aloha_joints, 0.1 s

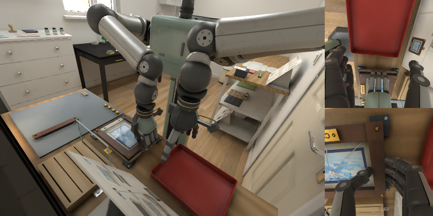R joints 102 -11 -110 84 -69 14 95, 453 128 43, 0 -1 -100, -1 100 -1, 22, tips 0 -21 145, 23 19 146, 0 19 147, -23 19 147. L joints 128 52 -125 124 -74 16 -23, 444 273 141, 0 -1 -100, 100 0 0, 126, tips 0 76 145, 23 -74 146, 0 -74 147, -23 -70 150. Torso joints 690. Base. Camera 763 404 498, -69 -46 -56, -60 79 11
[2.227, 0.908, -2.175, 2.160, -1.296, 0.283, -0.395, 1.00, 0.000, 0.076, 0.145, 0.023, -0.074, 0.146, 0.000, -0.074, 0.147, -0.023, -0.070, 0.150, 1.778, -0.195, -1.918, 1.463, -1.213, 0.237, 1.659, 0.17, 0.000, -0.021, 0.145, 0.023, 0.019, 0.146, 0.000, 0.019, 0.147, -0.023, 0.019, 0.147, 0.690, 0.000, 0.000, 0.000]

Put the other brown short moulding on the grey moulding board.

[2.228, 0.908, -2.175, 2.160, -1.296, 0.283, -0.394, 1.00, 0.000, 0.076, 0.145, 0.023, -0.074, 0.146, 0.000, -0.073, 0.147, -0.023, -0.076, 0.147, 1.794, -0.190, -1.902, 1.469, -1.226, 0.249, 1.660, 0.05, 0.000, -0.004, 0.138, 0.023, 0.010, 0.144, 0.000, 0.009, 0.144, -0.023, 0.010, 0.144, 0.690, 0.000, 0.000, 0.000]
